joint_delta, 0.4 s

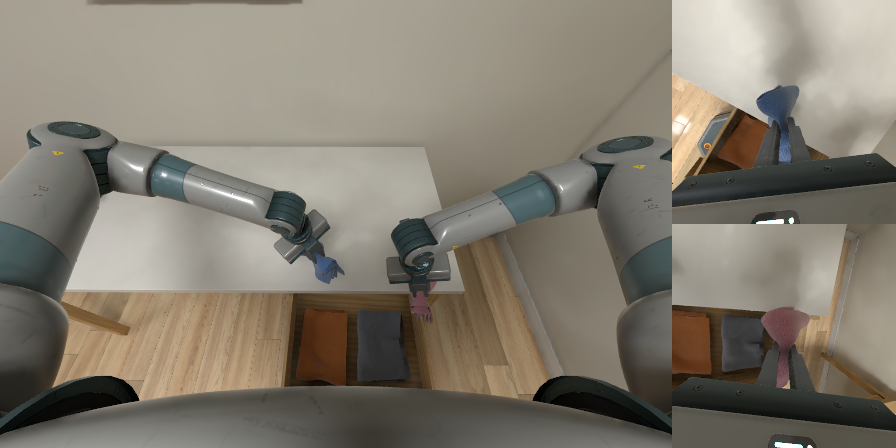R joints 77 34 -118 131 -118 88 107, 377 -221 961, -1 -29 -96, -6 -96 29, 16. L joints 79 28 -113 120 54 -62 -35, 479 53 965, 15 -18 -97, 65 -72 23, 15. Torso joints 915. Base. Head 0 55. Camera 129 -1 1629, 57 0 -82, 0 -100 0

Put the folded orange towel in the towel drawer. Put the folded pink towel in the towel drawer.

R459452486546473532590493 L473510527531468423677494 B500500500 E500500
